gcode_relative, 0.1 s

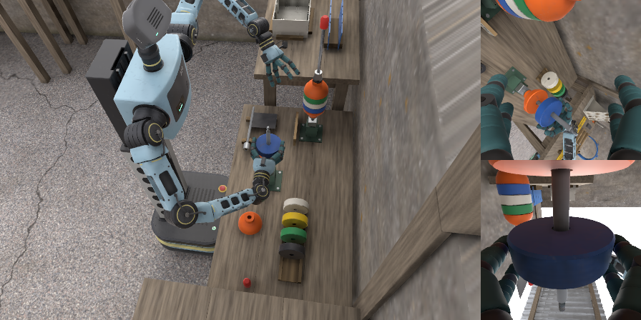R 424 -7 891, 4 100 2, -100 4 0, 100, tips 19 -58 131, 19 59 131, -19 55 132, -19 -55 132. L 460 242 1012, 52 -52 -67, 59 -35 73, 112, tips 19 66 131, 19 -66 131, -19 -66 131, -19 66 131. Base. Camera 556 -884 2125, -16 53 -83, 98 16 -8

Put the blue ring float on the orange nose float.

T1 G91 G1 X-0.4 Y-0.2 Z-8.9 A0.0 B0.0 C0.0 S84.9
T1 M100 (thumb) 0.0 1.9 -0.1
T1 M100 (index) 0.0 -2.2 0.5
T1 M100 (middle) 0.0 -2.6 0.5
T1 M100 (ring) 0.0 2.7 0.5
T2 G91 G1 X0.0 Y0.0 Z0.0 A0.0 B0.0 C0.0 S111.3
